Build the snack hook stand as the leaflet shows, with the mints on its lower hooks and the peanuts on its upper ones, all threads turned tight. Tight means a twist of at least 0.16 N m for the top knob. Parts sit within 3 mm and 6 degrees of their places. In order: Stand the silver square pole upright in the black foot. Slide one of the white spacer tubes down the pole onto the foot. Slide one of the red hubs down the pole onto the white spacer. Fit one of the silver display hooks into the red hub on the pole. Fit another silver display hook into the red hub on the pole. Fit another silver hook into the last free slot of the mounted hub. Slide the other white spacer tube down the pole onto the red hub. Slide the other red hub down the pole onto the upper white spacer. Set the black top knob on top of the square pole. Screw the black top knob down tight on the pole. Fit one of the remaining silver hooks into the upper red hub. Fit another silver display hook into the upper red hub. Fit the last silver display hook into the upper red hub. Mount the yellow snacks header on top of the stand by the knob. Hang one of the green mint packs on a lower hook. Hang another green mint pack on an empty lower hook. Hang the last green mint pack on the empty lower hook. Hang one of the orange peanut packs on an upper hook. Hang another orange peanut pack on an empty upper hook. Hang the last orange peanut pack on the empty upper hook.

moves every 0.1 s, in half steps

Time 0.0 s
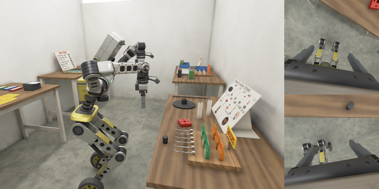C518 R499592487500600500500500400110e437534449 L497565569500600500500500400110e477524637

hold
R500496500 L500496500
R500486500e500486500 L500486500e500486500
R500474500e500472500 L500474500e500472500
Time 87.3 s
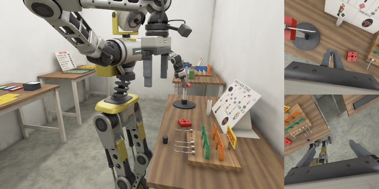C518 R508530376500600500453500412110e436473373 L579585554535593498495500400013e516503604

L500498500
hold
hold
hold
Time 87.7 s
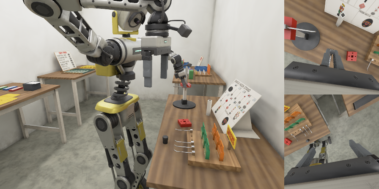C518 R508531376500600500453500412110e436473372 L578585554535594498495500400013e516502604

L503490520500498500500
L505482544499496501500
L507474571499494501500
L508472592500494503500
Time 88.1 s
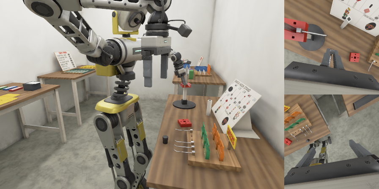C518 R508531376500600500453500412110e436472373 L580581566535594499499499400013e509499604

L510476602500494503500e452478495
L509484603501496501500e459488496
L510496605501496501500e470498499
L513506602501496499500e487502499
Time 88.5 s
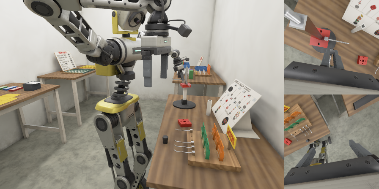C518 R508531376500600500453500412110e436472372 L582579588533594500502499400013e501496603

L514510580501496499500e496506501
L512510556
L509508528501498499500
hold
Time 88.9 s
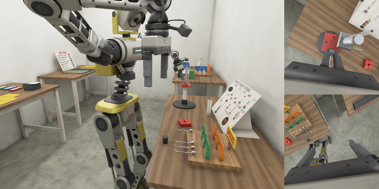C518 R508531376500600500453500412110e436472372 L584581599534594501504500400013e501497603

L500500500
hold
hold
L500504500
L501510501
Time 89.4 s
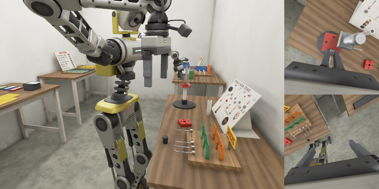C518 R508531376500600500453500412110e436472372 L584581599534594502504500400013e501497603

L503512500
L501510499
L500508500
L499508501
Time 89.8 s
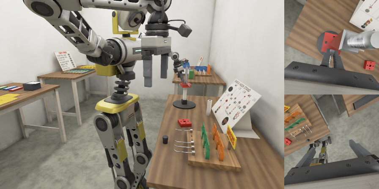C518 R508531376500600500453500412110e436472372 L584583599534594502504500400013e502498603

L500508500
L500506500
L500504500
hold
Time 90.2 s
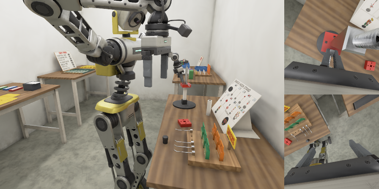C518 R508531376500600500453500412110e436472372 L584585599534594502504500400013e503498604

hold
hold
L500506500
L500512500
L500514500
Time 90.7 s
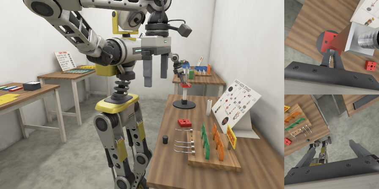C518 R508531376500600500453500412110e436472372 L584587599534594502504500400013e503498604

L500514500
L500512500
L500508500
L500504500
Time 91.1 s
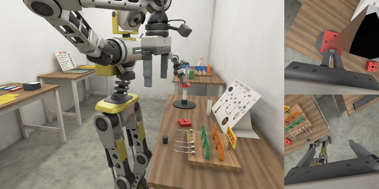C518 R508531376500600500453500412110e436472372 L584589599534594502504500400013e505499604

hold
hold
L500502500501500501521
hold
hold
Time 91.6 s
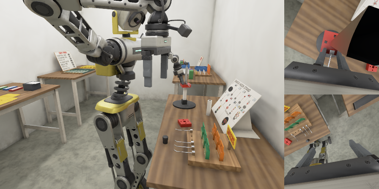C518 R508531376500600500453500412110e436472372 L584589599534594502504501400034e505499604

hold
L497494500
L493480502
L486462500
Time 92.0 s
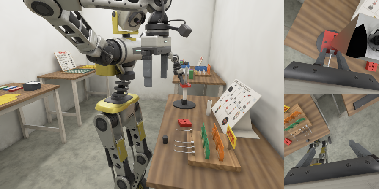C518 R508531376500600500453500412110e436472372 L584588599534594502504501400034e504498604

L480446497
L479448482499502501500
L481464454
L485488427499504504500e500492497
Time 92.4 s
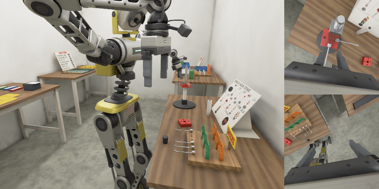C518 R508531376500600500453500412110e436472372 L579577594533594501503500400034e497493602

L489512405500504506500e521502504
L491528397500504506500e540510508
L490536395499504504500e555518506
L490540398e565526505
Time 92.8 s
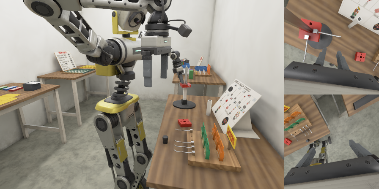C518 R508531376500600500453500412110e436472372 L577581575530595501501501400034e505495603

L490542398500502503500e572536506
L491544400499504501500
L491544400
L491544400499504499500
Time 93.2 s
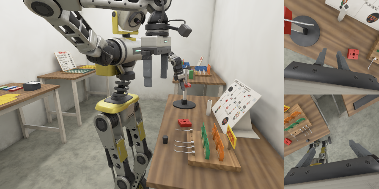C518 R508531376500600500453500412110e436472373 L575591551529596500498500400034e523504603

L491542400500504497500
L490540398500504497503
L490538398500506497500
L489538397499506496500
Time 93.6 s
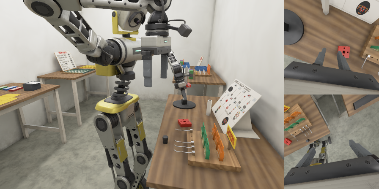C518 R508531376500600500453500412110e436472373 L573599531531595499495500400037e546517593

L486536397499506496500
L486534397499508496500e581562411
L487532396499508496500
L487530396500508494500
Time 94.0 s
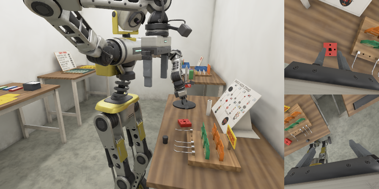C518 R508531376500600500453500412110e436472373 L570608506534594496489500401037e564531574

L483530394499510496500
L480530394497512497500
L480530394499512499500e523546396
L482526407499510499500e514534405
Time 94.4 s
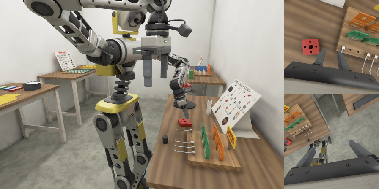C518 R508531376500600500453500412110e436472372 L566615483536593493481500402037e571543551

L486520428499508499500
L491514458500506500500
L497506483
hold
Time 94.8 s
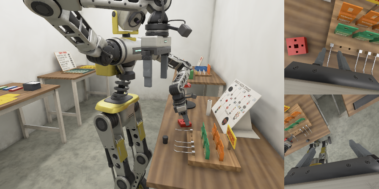C518 R508531376500600500453500412110e436472372 L564618472537593492477500403037e571547541

hold
hold
hold
L507520498
L514540497
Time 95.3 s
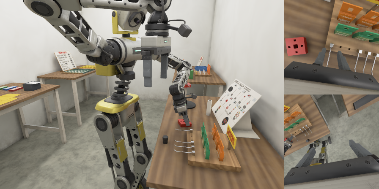C518 R508531376500600500453500412110e436472372 L565619472536593491477500403037e571548541

L517546497
L515540496
L513532496
L510524498
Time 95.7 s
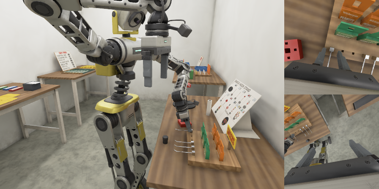C518 R508531376500600500453500412110e436472372 L568628471536593491477500403037e569551540

L506516500
L503508500
L501504499
hold
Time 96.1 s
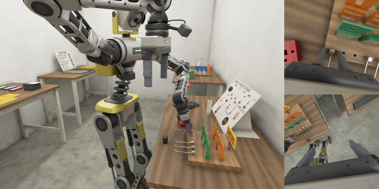C518 R508531376500600500453500412110e436472372 L569631471536593491477500403037e569552540

hold
L500500500500500500463
hold
hold
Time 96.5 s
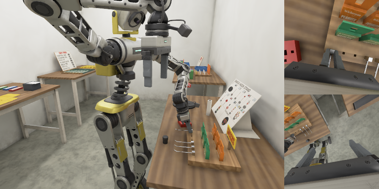C518 R508531376500600500453500412110e436472372 L569631471536593491477500403013e569552540

hold
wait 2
L500486500e508488500
L500470500
L500452500
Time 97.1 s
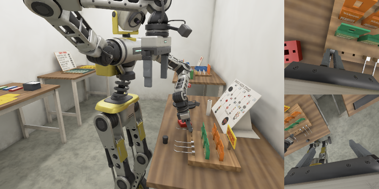C518 R508531376500600500453500412110e436472372 L569628471536593491477500403013e570550540

L503442506500502500500
L512444534501512504500
L521448562502522507500
L524452579503526508500e497434598
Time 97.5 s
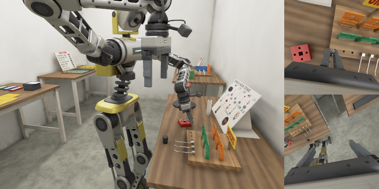C518 R508531376500600500453500412110e436472372 L572615478533594489468500405013e572541550

L522450583503528508500e486428601
L521448585504528507500e473430599
L518446585504528507500
L514446583504526507500
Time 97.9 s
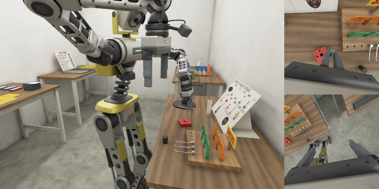C518 R508531376500600500453500412110e436472372 L576604496525596485449500414013e566526572

L511444583504524504500
L508444586504524504500
L505444586504522504500
L503446586503522503500
